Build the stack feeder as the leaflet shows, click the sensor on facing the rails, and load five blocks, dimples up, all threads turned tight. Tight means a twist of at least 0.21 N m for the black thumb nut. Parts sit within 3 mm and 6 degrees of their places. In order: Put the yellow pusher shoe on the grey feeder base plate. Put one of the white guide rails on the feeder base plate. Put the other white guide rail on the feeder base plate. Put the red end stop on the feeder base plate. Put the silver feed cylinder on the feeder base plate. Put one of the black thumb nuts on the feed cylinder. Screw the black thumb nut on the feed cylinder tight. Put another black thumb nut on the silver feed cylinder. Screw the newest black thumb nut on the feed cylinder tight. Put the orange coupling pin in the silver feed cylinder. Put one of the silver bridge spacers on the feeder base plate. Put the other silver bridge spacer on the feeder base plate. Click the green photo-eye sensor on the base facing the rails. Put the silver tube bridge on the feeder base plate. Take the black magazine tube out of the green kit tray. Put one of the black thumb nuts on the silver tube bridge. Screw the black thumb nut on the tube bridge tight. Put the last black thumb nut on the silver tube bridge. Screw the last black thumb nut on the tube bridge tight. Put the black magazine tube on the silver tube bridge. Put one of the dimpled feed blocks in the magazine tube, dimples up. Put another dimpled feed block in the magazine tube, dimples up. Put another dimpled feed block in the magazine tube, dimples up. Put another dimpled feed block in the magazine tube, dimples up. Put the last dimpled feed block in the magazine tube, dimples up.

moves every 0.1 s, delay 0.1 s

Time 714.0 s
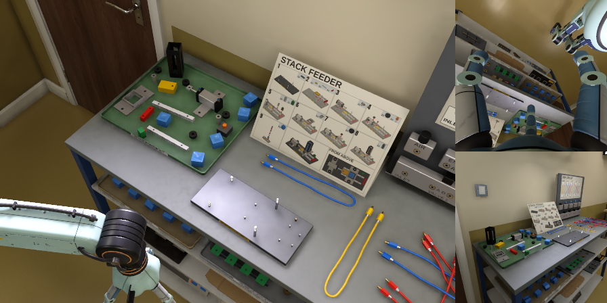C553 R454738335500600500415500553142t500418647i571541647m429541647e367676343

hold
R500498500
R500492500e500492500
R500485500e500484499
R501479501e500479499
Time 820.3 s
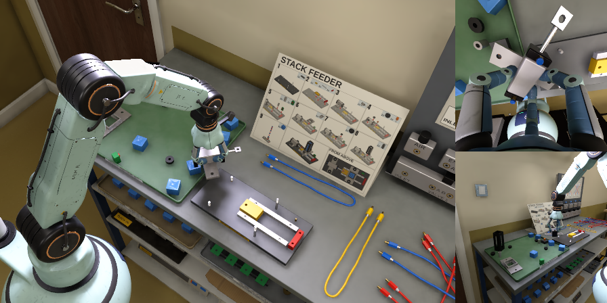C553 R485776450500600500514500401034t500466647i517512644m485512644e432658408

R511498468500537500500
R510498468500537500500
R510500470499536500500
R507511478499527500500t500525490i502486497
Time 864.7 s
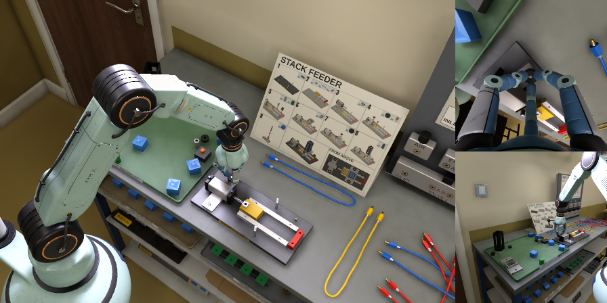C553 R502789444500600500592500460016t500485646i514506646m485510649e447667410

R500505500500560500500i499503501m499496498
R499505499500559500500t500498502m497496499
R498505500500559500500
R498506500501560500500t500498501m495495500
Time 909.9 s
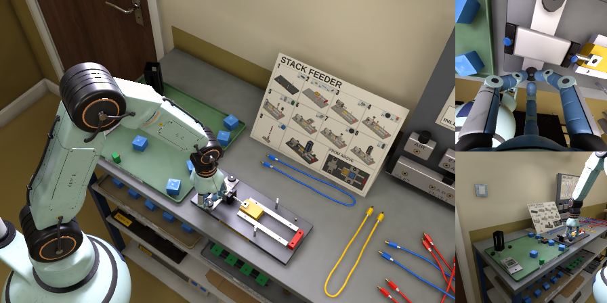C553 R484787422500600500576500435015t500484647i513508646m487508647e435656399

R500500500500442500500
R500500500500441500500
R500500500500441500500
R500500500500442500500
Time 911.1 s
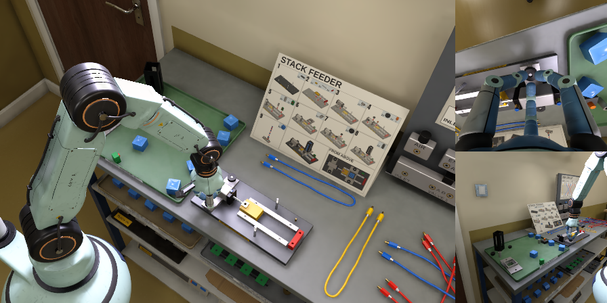C553 R484787422500600500463500593015t500484647i513508646m487507647e435656399

R500500500499443500500
R500501500500446500500
R500506500500466500500
R500510500
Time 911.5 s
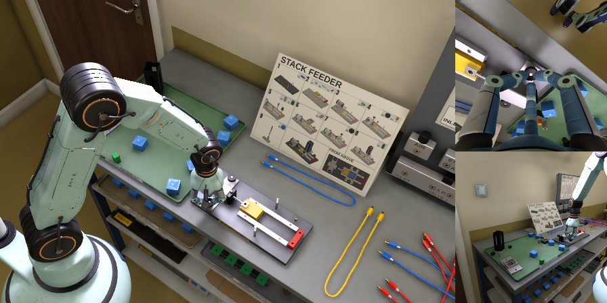C553 R484787422500600500410500543015t500484647i513508646m487507647e435656399

R500507500500498500500
R500505500
hold
Ri499500501
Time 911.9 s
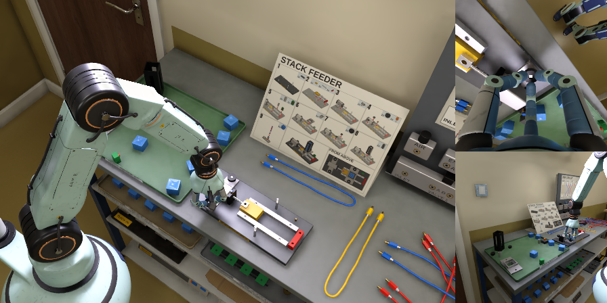C553 R484789422500600500406500533015t500485646i514508646m487507646e437657399

hold
R500505500500505500500
R500505500500525500500m500501500
R500505500500547500500
R500505500500557501500i499500501
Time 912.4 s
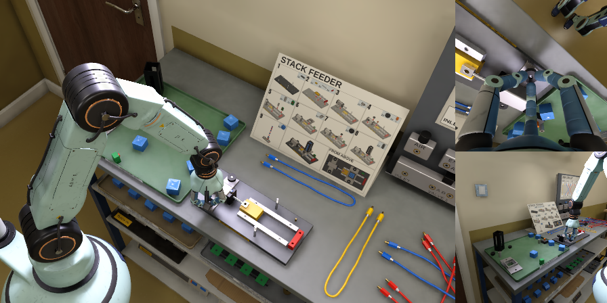C553 R484789422501600500424500565015t500485646i513507646m487508646e436657399

R500504500500558501500
R501505500500559501500
R502505500500560501500t500499501m498497500
R502505500500560501500i500501500m495495501
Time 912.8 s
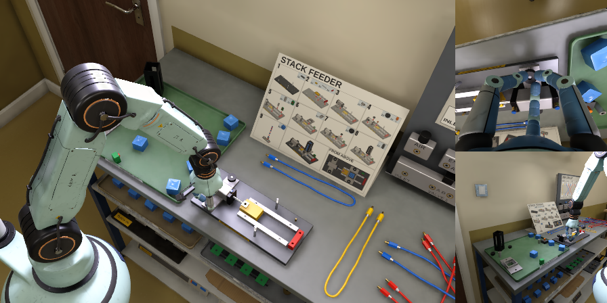C553 R484789422501600501500499600014t500486646i513507647m493515646e436656399

R502505500500560502500m494493501
R501505500500560502500m495494501
R500505500500560501500t500497502m495493500
R500505500500559501500m495493500
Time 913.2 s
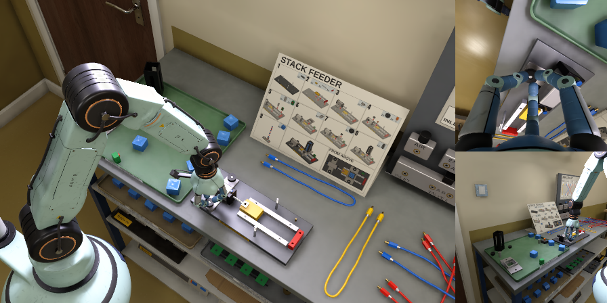C553 R484789422501600500578499563014t500486646i513508647m488511647e436656399

R500505499500559501500t500497502m495492500
R499505499500560501500t500496502m497493500
R499505499501560501500m497493500
R500506500500560501500
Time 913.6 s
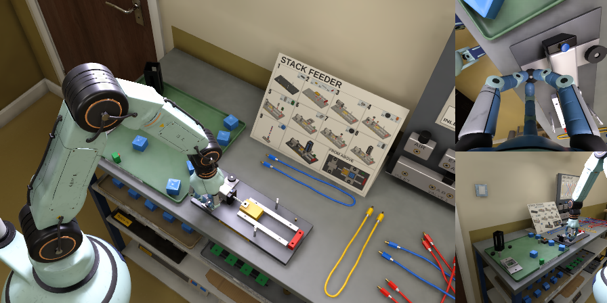C553 R484789422501600501600500490015t500484647i514504647m484505647e436656399

R501506500499559501500t500500499i499505499
R501506500500560502500t500502499i499506499m500498499
R500505500500559502500i498506500m500499500
R499505500500559501500t500502499i498505500
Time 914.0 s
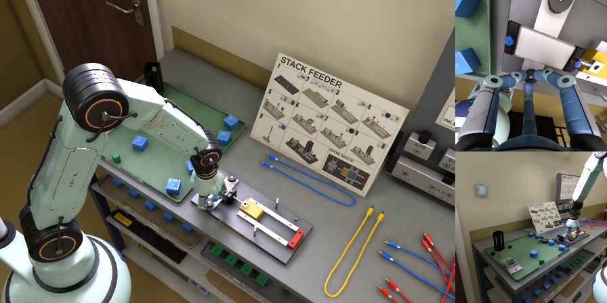C553 R484789422500600501556500417016t500483647i514506646m484503646e436657399

R499504500500559501500t500502499m500500501
R499505500500560501500t500502499m501500501
R500505500500556500500t500502499m501501501
R499504500500534500500i498504501m501502501
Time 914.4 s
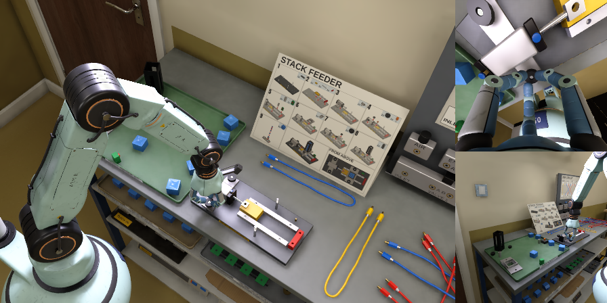C553 R484789422500600500472500404016t500484647i514508646m484503646e437657399

R499504500500513500500
Ri497503501m501503501
Rm502504501
R499505499t500500501
Rt500499501m503505502
R499505499500501501500m503505501
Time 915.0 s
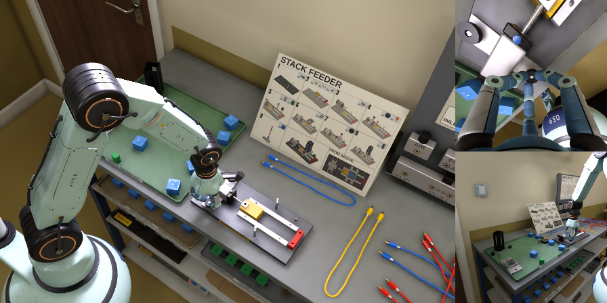C553 R484789422501600500453501412015t500486646i514508647m484503646e436657399

R499503499t500490500i505507500m495510501
R500499499t500491500i506508500m494512501
R500497499500489500500t500494500i507508501m493512501
R500497500500469500500t500497500i504500500m497502499
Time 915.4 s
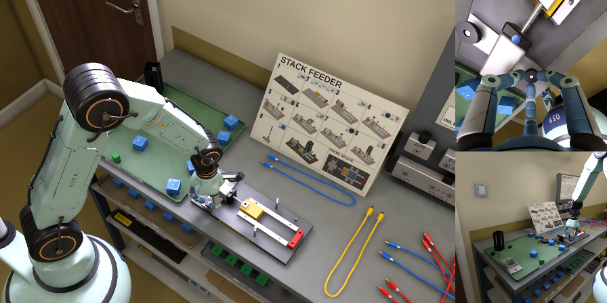C553 R484789422500600500453500412026t500479646i516513647m482511647e436657399

R500500500499456500500i501497500m500498499
R500500501500452499500m501496499
R500500500500452500500i500498500
R500500499500452500500
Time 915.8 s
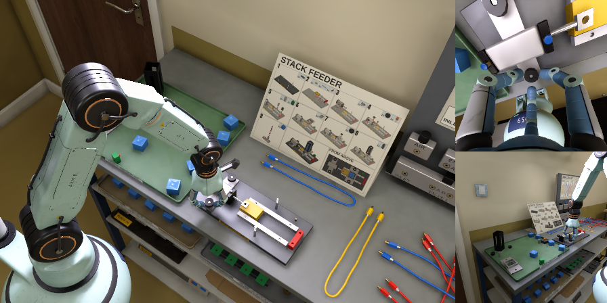C553 R484788422500600500510500400032t500477646i520513647m479513647e436656399

R500504500500463500500
R500511500500482500500
R500513500
hold
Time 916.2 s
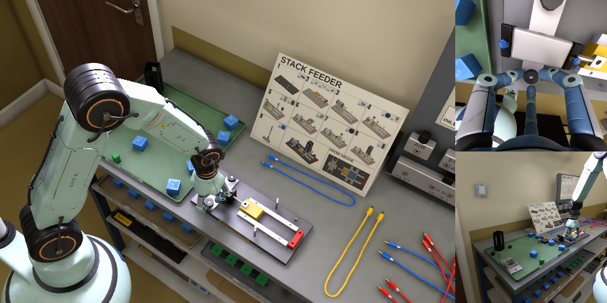C553 R484791422500600500559500419031t500477646i520512647m480512646e438658400

Ri501499500
Ri502499500
hold
Rt500504500i497496500m504498500
hold
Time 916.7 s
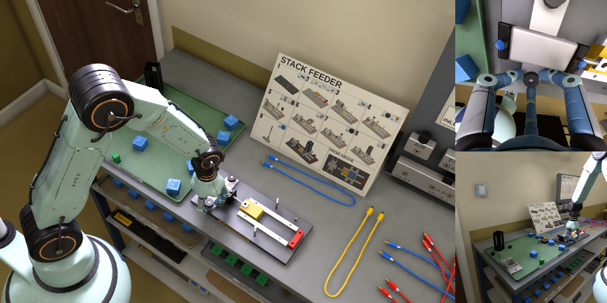C553 R484792422500600501558500419028t500477646i518512646m481511646e438658400

Rt500504500i497497500m504498500
Rt500504500i500499500m499500500
Rt500505498i492495496m508495496
Rt500517491i477486486m523487486
Rt500527483i465480472m535480473
Rt500529481i463478468m537479469
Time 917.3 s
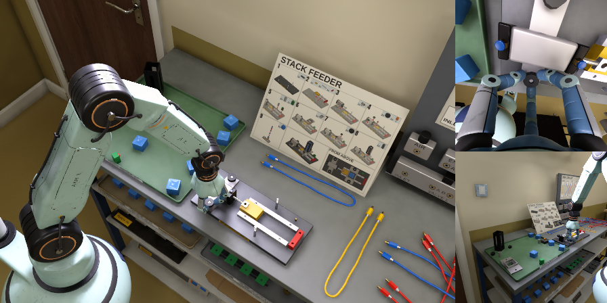C553 R484792422500600500558500419021t500482646i515509646m484510646e439658400

Rm535478470
Ri465478469
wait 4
R500500500500507500500
R500500500500514500500
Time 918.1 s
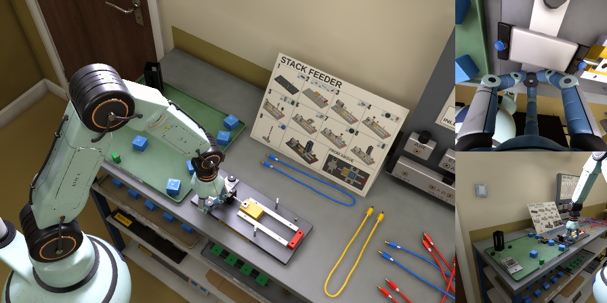C553 R484792422500600500557500418019t500483645i514510646m485511646e439658400

R500499500500516500500
R500499500500517500500
R500500500500517500500
R500500500500516500500
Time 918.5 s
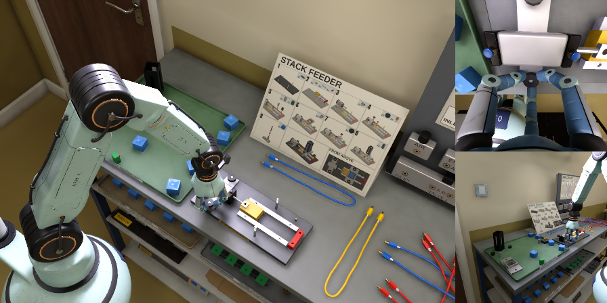C553 R484792422500600500535500406019t500483645i514510646m485510646e439658401

R500499500500516500500
R500499500500516500500
R500500500500516500500
R500500500500516500500m534477471
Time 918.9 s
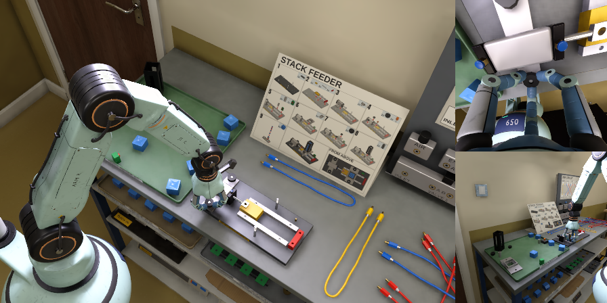C553 R484792422500600500511500401019t500483645i514510646m485510646e439658401

R500499500500516500500
R500499500500514500500
R501500501500509500500
R500500500500500500500m531477472
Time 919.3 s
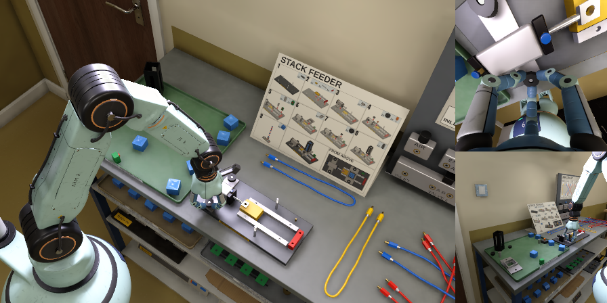C553 R484792421501600500491500400019t500482646i516508646m486510645e438658400

hold
hold
hold
hold
Rt500527484i466481473m529480476
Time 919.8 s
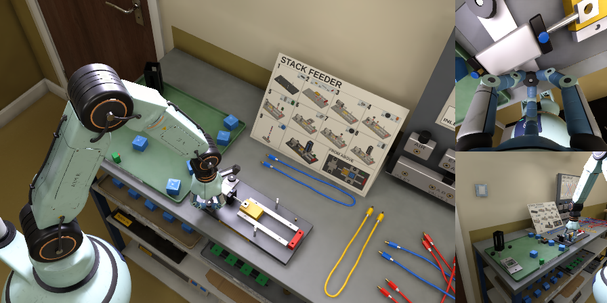C553 R484792421501600501491501400019t500482646i516508646m486510645e438658400

Rt500513494i483490491m514489492
Rt500499500i500500501m500500501
Rt500497500i502501500m498501500
Rm498501499
R501501501m499501499
Ri500501499
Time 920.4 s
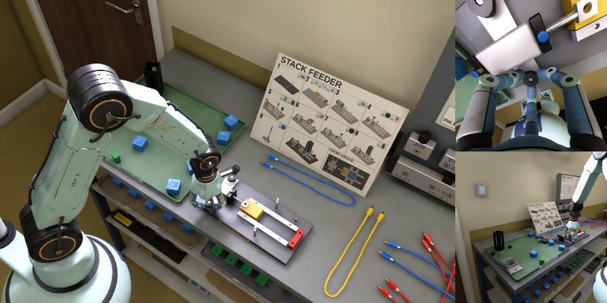C553 R484792421501600501491501400025t500479646i519509647m484511646e438658400

Rt500499500
Rt500498500
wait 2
Rt500498499
R501501502499498500500
R501501502499487500500t500497500
R501501502499476500500
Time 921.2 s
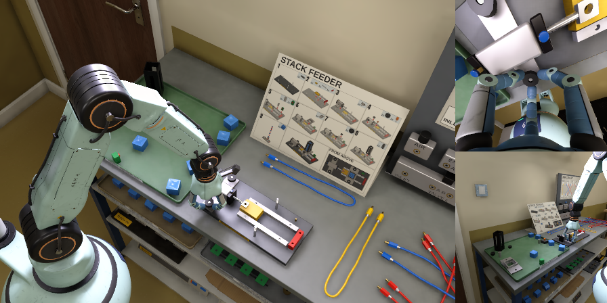C553 R484792421501600501495501400025t500479645i518510646m483511646e438658400

R500501501498472500500
R500500500499471500500t500501500
R500500499500470500500t500502500i500499500
R500500499500473500500t500502500
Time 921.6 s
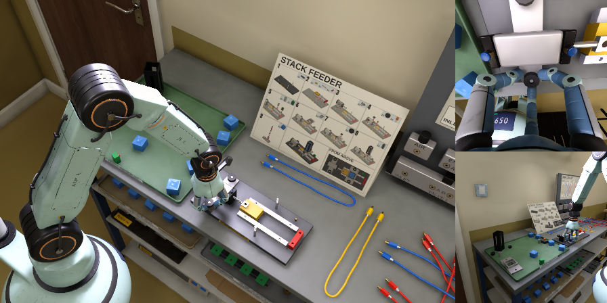C553 R484792422501600501538500407027t500477645i519511646m483512646e438658400

R500500500499484500500
Rt500501500
R500500500500499500500
hold
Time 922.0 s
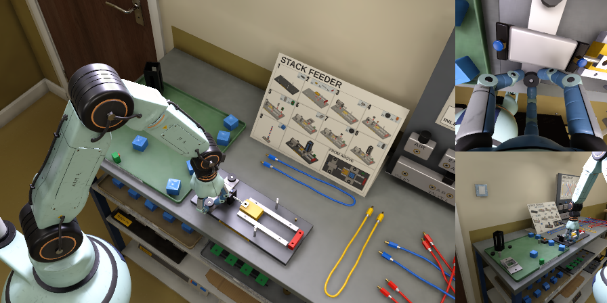C553 R484792422501600500556500417026t500479645i519510646m483512646e438658400

R500500500
Rt500503501i497499501m502497501
hold
Rt500498501i496498501m498500501
Rt500505497i492496496m508495496
Rt500518490i478487485m523487485
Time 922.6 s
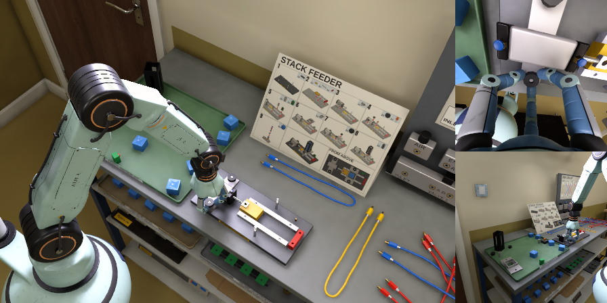C553 R484792422501600500556500417025t500480647i518510647m483511647e438658400

Rt500523488i472485480m528483481
Rt500521489i473485481m526485482
hold
hold
R500499500500507500500
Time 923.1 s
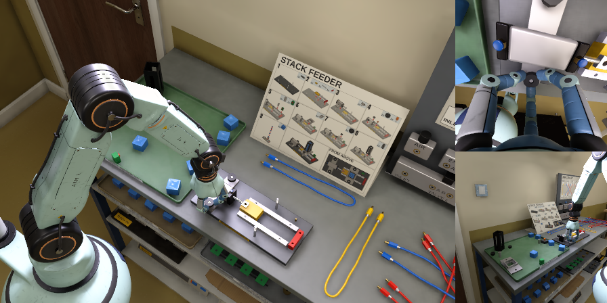C553 R484792422501600500556500417020t500482645i516509646m484509645e438658400

R500499500500514500500
R500499500500516500500
R500499500500516500500
R500499500500516500500
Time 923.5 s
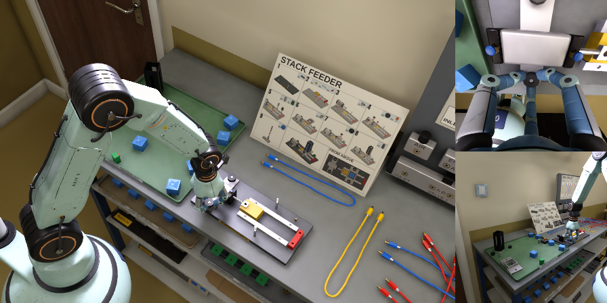C553 R484792422501600500542500409020t500482645i516508646m485509645e438658400

R500499500500516500500
R500499500501516500500
R500499500501516500500t500521488i471485479m527485481
R500499500500517500500t500524486i468483476m530483477
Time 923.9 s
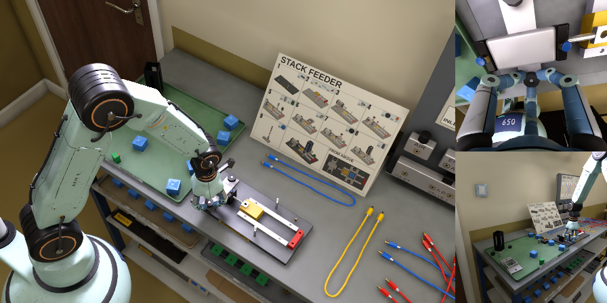C553 R484792422501600500519500402020t500482645i517508646m485509645e438658400

R500499500500515500500t500527484i465482472m533481474
R501499500500509500500t500528482i463482469m533480472
hold
R501499500
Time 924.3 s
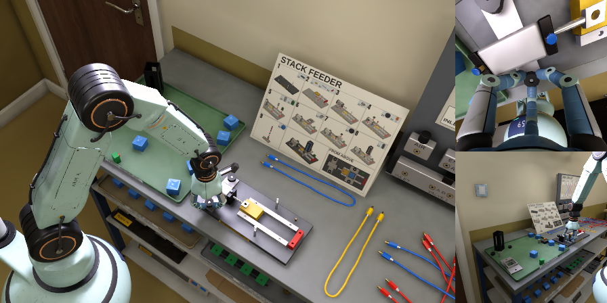C553 R484792422501600500498500400020t500482645i517507646m486510645e438658400

hold
Rt500522488i470486480m526484481
Rt500508497i489495495m510494495
Rt500499500i501500500m499500500
Rt500498500i502501500m498501500
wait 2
